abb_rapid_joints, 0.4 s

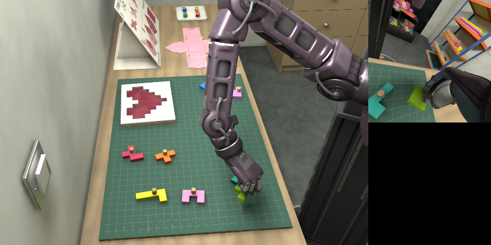R joints -19 133 -30 122 9 35 49, 305 -299 87, 0 0 -100, 20 98 0, 5, tips 13 30 104, 21 47 105, 5 48 106, -8 35 52, -18 34 47. Torso joints 618. Base. Camera 859 -207 788, -67 -32 -67, -42 91 -1
MoveAbsJ [-19.5,133.0,-30.2,122.1,8.9,35.0,49.1], vmax, fine, tool0;
g_MoveTo 4.9;
Set_thumb [13.0,30.0,104.4];
Set_index [20.6,47.0,105.3];
Set_middle [5.3,48.1,105.6];
Set_ring [-8.4,34.8,51.9];
Set_little [-18.2,33.6,46.7];
Set_torso [617.9];
Set_base [0.0,0.0,0.0];

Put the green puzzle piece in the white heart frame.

MoveAbsJ [-2.1,130.7,-51.9,125.8,19.6,25.4,51.7], vmax, fine, tool0;
g_MoveTo 0.0;
Set_thumb [13.6,34.4,102.7];
Set_index [20.0,44.9,104.6];
Set_middle [5.2,45.5,104.6];
Set_ring [-8.4,35.0,51.8];
Set_little [-17.9,33.6,46.7];
Set_base [0.1,-0.1,0.0];
